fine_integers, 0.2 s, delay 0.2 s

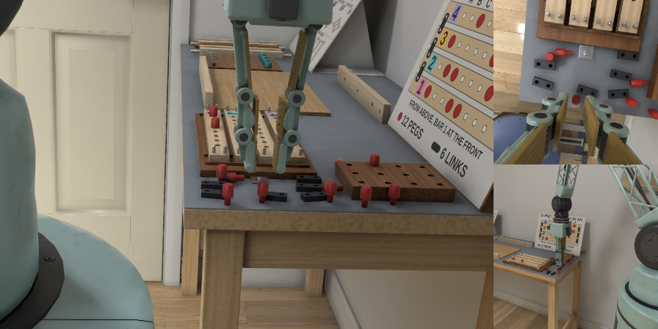R 536 -270 69, 0 0 -100, -1 -100 0, 24. Camera -285 -147 327, 94 -12 -32, -10 -99 6
53582,-26994,6936,-31415,107,-10,2380

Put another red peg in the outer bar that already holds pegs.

53594,-27114,4003,-31421,123,22,2376
